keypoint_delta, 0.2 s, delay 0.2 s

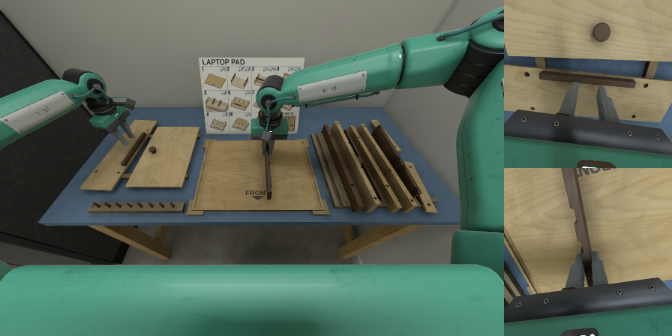R 54 431 415, 1 100 0, -100 1 1, 12. L -477 439 488, 0 100 0, -14 0 -99, 29. Base. Head 0 52. Camera 504, 0 79 62, 100 0 0

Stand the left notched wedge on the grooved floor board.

R397500493487501501510500501 L501500500513500501484500500 B500500500
